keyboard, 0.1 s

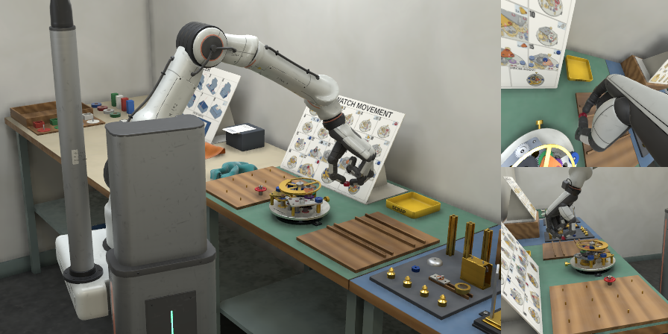R 280 770 1997, -18 98 -1, 98 18 -4, 1, tips 25 50 155, 26 81 157, 9 64 89, -15 60 80, -31 60 72. Base. Camera 872, 0 34 94, 100 0 0

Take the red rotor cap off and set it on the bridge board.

> d12 f5 s2 e4 x1
